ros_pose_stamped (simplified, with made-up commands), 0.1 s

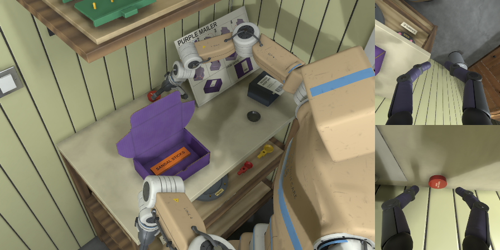R 550 -542 68, 44 -35 -83, 62 78 0, 76, tips 0 -47 146, 0 46 147. L 483 126 113, 17 -6 -98, 6 100 -5, 27, tips 0 22 146, 0 -22 147. Base. Camera 317 525 1053, 8 -67 -74, -99 -11 0
right_pose: {position: {x: 0.5495, y: -0.5421, z: 0.0680}, orientation: {x: 0.315, y: 0.903, z: -0.094, w: 0.277}}
right_gripper: {position: 0.0764}
right_thumb: {thumb_x: 0.0000, thumb_y: -0.0471, thumb_z: 0.1461}
right_index: {index_x: 0.0000, index_y: 0.0460, index_z: 0.1470}
left_pose: {position: {x: 0.4830, y: 0.1264, z: 0.1134}, orientation: {x: 0.030, y: 0.995, z: -0.030, w: 0.087}}
left_gripper: {position: 0.0266}
left_thumb: {thumb_x: 0.0000, thumb_y: 0.0216, thumb_z: 0.1458}
left_index: {index_x: 0.0000, index_y: -0.0215, index_z: 0.1471}
base: {forward: 0.0000, left: 0.0000, turn_left: 0.000}

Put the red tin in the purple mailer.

right_pose: {position: {x: 0.5631, y: -0.5512, z: 0.0586}, orientation: {x: 0.316, y: 0.904, z: -0.092, w: 0.271}}
right_gripper: {position: 0.0763}
right_thumb: {thumb_x: 0.0000, thumb_y: -0.0471, thumb_z: 0.1463}
right_index: {index_x: 0.0000, index_y: 0.0463, index_z: 0.1470}
left_pose: {position: {x: 0.4826, y: 0.1265, z: 0.1136}, orientation: {x: 0.030, y: 0.995, z: -0.030, w: 0.087}}
left_gripper: {position: 0.0271}
left_thumb: {thumb_x: 0.0000, thumb_y: 0.0218, thumb_z: 0.1458}
left_index: {index_x: 0.0000, index_y: -0.0225, index_z: 0.1476}
